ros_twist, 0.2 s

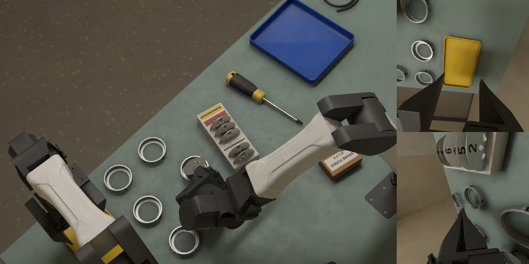R 358 28 64, 82 1 -57, -57 -3 -82, 0. L 397 293 114, 0 -1 -100, 0 100 -1, 75. Camera -159 345 1343, 40 -26 -88, -65 -75 -8

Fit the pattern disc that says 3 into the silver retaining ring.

right_twist: {linear: {x: 0.026, y: -0.002, z: -0.059}, angular: {x: -0.01, y: -0.02, z: -0.02}}
right_gripper: {position: 0.000}
left_twist: {linear: {x: 0.000, y: 0.000, z: 0.000}, angular: {x: 0.00, y: 0.00, z: 0.00}}
left_gripper: {position: 0.075}
